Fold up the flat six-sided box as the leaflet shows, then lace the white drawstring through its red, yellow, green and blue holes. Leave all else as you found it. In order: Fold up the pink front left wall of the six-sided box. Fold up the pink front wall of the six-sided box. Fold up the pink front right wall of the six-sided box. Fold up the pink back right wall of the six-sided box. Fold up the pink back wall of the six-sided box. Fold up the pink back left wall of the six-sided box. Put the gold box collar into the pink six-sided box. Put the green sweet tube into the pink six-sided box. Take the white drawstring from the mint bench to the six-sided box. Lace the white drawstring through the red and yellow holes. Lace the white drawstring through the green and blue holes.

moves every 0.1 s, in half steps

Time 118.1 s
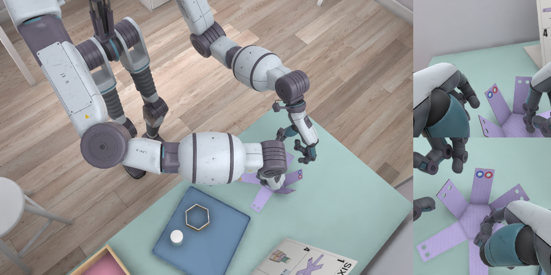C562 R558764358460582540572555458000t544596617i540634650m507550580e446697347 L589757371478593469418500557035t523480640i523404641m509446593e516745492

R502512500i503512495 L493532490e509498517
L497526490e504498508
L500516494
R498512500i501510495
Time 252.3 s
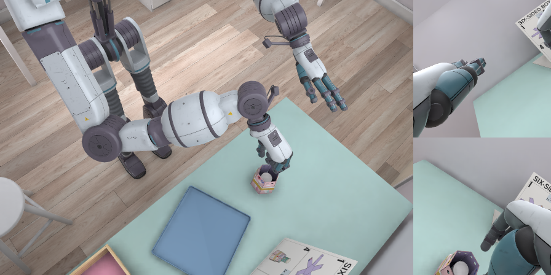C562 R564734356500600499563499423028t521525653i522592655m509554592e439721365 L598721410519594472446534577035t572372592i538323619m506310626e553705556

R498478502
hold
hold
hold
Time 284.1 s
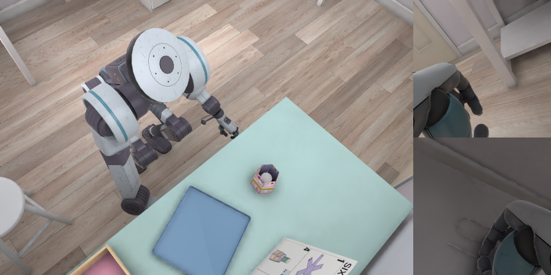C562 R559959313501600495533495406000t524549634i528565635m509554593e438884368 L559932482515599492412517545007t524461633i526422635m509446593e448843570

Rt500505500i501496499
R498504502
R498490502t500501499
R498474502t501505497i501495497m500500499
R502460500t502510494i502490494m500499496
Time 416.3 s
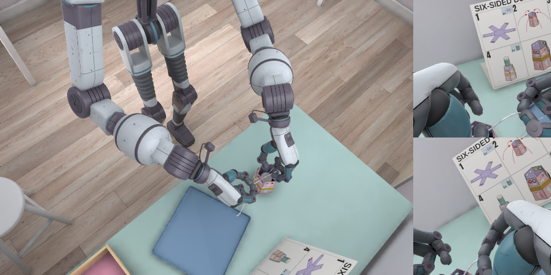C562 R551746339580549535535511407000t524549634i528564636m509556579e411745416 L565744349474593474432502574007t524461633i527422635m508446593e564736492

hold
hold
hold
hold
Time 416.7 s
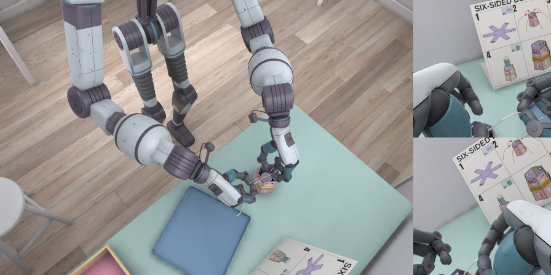C562 R551746339580549535535511407000t524549634i528564636m509556579e411745416 L565744349474593474432502574007t524461633i527422635m508446593e564736492

hold
hold
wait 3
L496504498494498508500
L492508494489494521500
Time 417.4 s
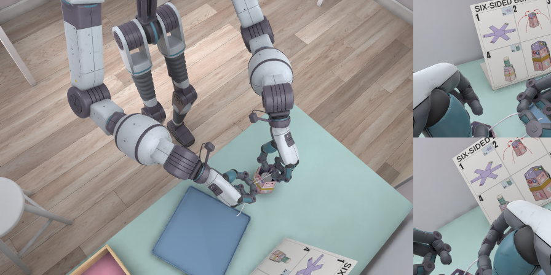C562 R551746339580549535535511407000t524549634i528564636m509556579e411745416 L565744349472592472432502573007t524461633i527422635m508446593e563737492

L490514493486492529500e475520518
L488512493484490531500e473520520
L490512495486490529500e473518520
L490510495487492523500e489510521
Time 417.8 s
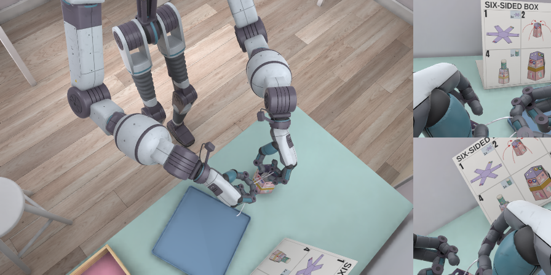C562 R551746339580549535535511407000t524549634i528564636m509556579e411745416 L561746347456581461428494569007t524461633i527422635m508446593e558741496

L492512492491496515500e507502516
L490516493494498508500e511498509
L489516491e502500502
L489512491
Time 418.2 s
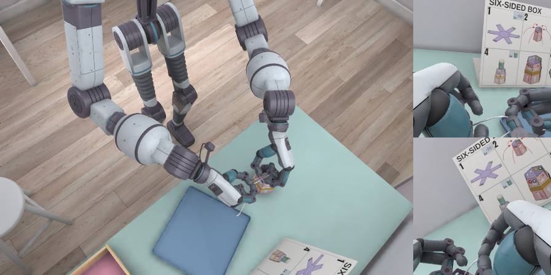C562 R551746339580549535535511407000t524549634i528564636m509556579e411745416 L559749345451575456427492568007t524461633i527422635m508446593e559741498

L492510496
hold
L500500500
hold
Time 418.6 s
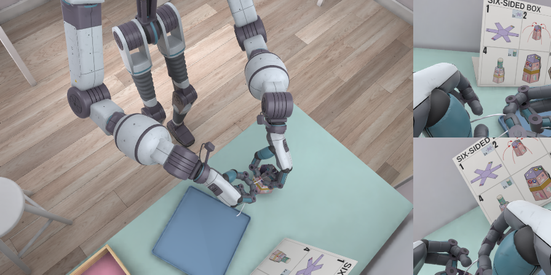C562 R551746339580549535535511407000t524549634i528564636m509556579e411745416 L558750345451575456427491568007t524461633i527422635m508446593e558741498

hold
hold
hold
hold
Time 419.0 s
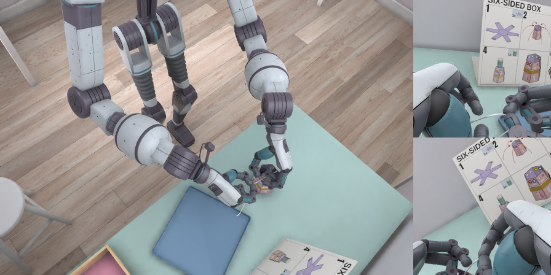C562 R551746339580549535535511407000t524549634i528564636m509556579e411745416 L558750345451575456427491568007t524461633i527422635m508446593e558741498

Lt500496500i500504500
Lt500494500i500505500
Li500505500
Li501505500
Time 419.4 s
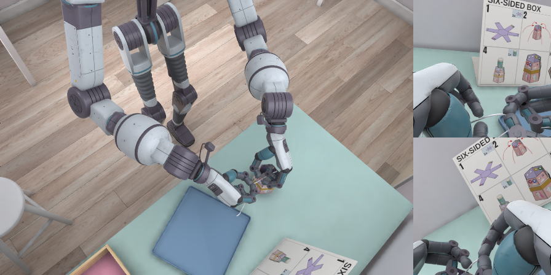C562 R551746339580549535535511407000t524549634i528564636m509556579e411745416 L558750345451575456427491568000t524456633i527427636m508446593e558741498

Lt500497500i501505500
Lt500497500i501505500
Lt500496500i500505500
Lt500496500i500505500
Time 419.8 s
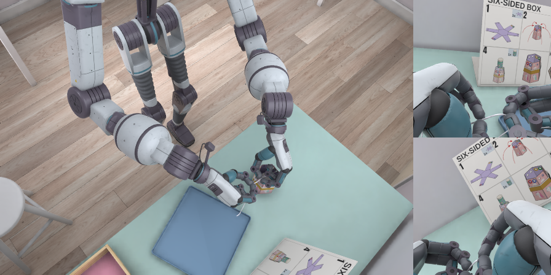C562 R551746339580549535535511407000t524549634i528564636m509556579e411745416 L558750345451575456427491568000t524453634i528432636m508446593e558741498

Lt500496500i500505499
Lt500495499i501505498
Lt500494499
Lt500498499i500502499
Lt501496497i501504497m500500499
Lt501494496i501507496m501501496
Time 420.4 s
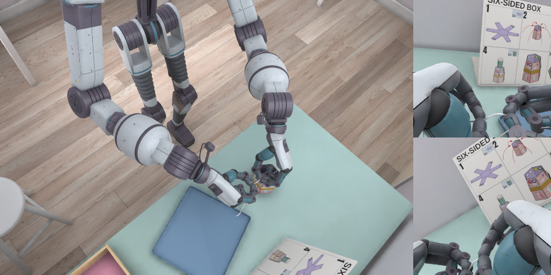C562 R551746339580549535535511407000t524549634i528564636m509556579e411745416 L558750345451575456427491568000t524450634i528435636m508446593e558741498

Lt501493496
Lm500500496
Lm500500496
Rt501508495i501493495m500500501 Lm500500496
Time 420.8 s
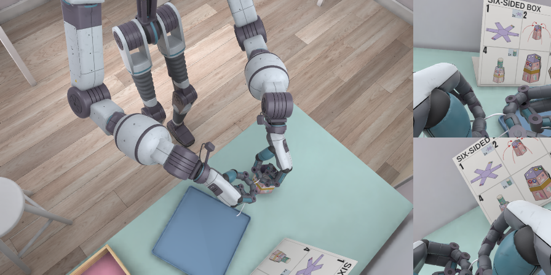C562 R551746339580549535535511407000t524549634i528564636m509556579e411745416 L558750345451575456427491568000t524450634i528435635m509446587e558741498

Rt500501497i500501497m500499506 Lm500500496
Rt500493499i499509499m500500507 Lm500500496
Rt500490500i499512500m500498510 Lm500500496
Rt500490501i498512501m500500509 Lm500500496
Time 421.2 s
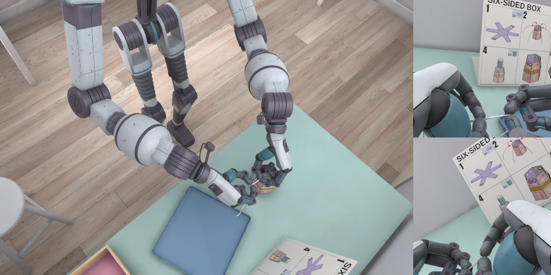C562 R551747340580549535535511407000t524544633i527572635m509554587e411745416 L558750345451575456427491568000t524450634i528435635m509446582e558741498

Rt500495501i499506501 Lm500499497
Rt500499500i500501500
Ri500499500 Lm500498499
R494498496 Lm500499499
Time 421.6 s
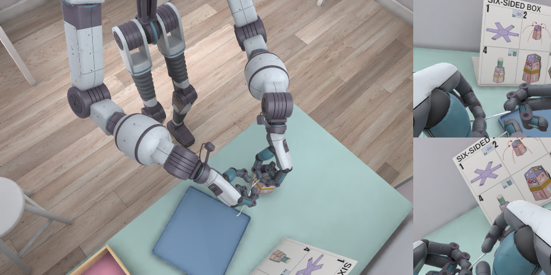C562 R551746339580549535535511407006t524540633i526577635m509555593e411745416 L558750345451575456427491568000t524450634i528435635m509444579e558741498

R481492489
R477490487498498502500 L504498504504500496500
R483494491492492506500 L513494509509500487500
R496498496487486511500 L521490515515500479500
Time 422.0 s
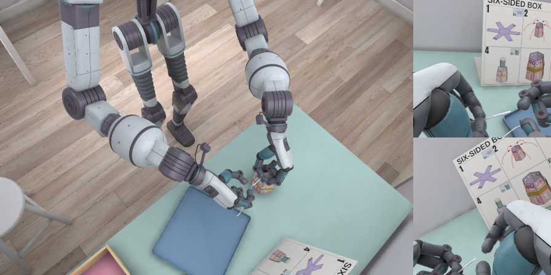C562 R547745337577553536538508408006t524540633i526577635m509555593e408743413 L560750346456580460426493567000t524450634i528435635m509444578e559741497

R504504502483482515500 L527488518519500475500
R508508504479478517500 L529490520520500473500
R510510505477476517500 L529492520519500475500
R510510503477476519500 L529494522517500477500
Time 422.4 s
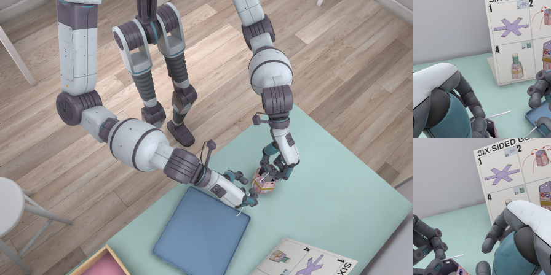C562 R549747338565565538550501413006t524540633i526577635m509555593e407738404 L566748350470590469425498566000t524450634i528435635m509444578e565737495

R510510505479476519500 L529496522517500479500
R512508505477476519500 L529498520515500481500
R512508507477478519500 L523502515513502483500
R510508505479480517500 L515512511509500489500
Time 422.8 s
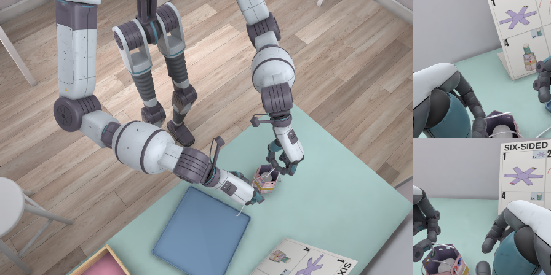C562 R551750340547581535565495425006t524540633i526577635m509555593e408733395 L573749355484597480425502567000t524450634i528435635m509444578e569734494

R508506506483482515500 L508516506504500496500e508496506
R506506504489488511500 L502520504
hold
hold
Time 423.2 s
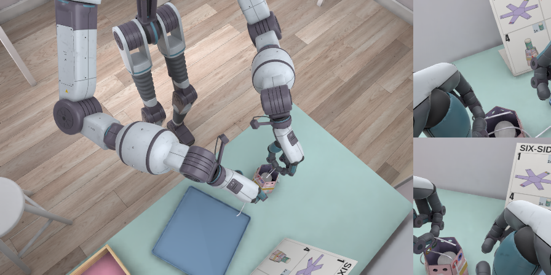C562 R551752340539586532571494430006t524540633i526577635m509555593e410730391 L574752356485597481425502567000t524450634i528435635m509444578e570734495

R500498500500498500500
hold
hold
R500502500508500494500
